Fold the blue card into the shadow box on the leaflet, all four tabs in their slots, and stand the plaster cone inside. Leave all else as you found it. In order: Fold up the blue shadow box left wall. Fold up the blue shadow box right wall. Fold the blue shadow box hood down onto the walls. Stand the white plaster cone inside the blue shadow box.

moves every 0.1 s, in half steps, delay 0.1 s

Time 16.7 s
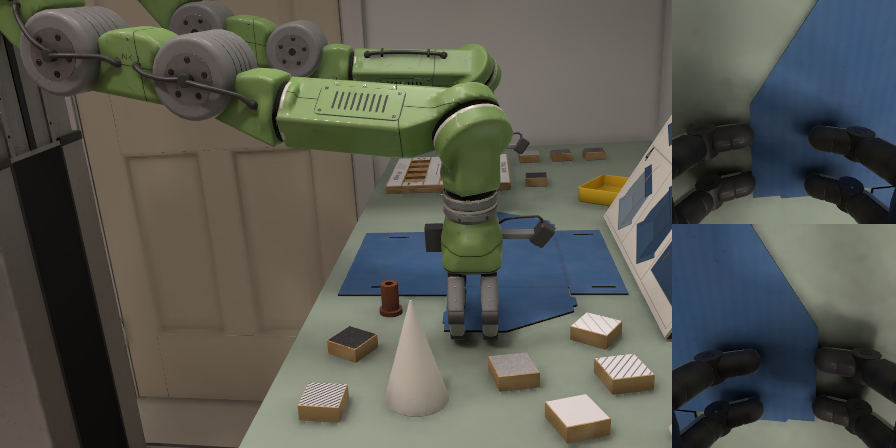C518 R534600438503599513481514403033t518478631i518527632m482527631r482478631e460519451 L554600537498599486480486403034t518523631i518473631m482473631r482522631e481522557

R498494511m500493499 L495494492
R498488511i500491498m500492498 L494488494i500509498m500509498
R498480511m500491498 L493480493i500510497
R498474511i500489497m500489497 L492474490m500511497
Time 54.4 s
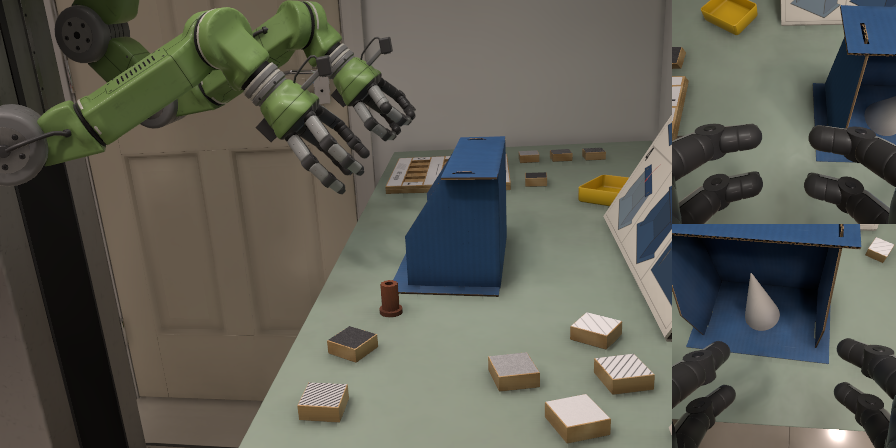C518 R500559485565575492488500401076t519454647i518546646m482547647r482454647e389537469 L525558540565574483474500403029t518523631i518478630m482478631r482522631e414539568

done
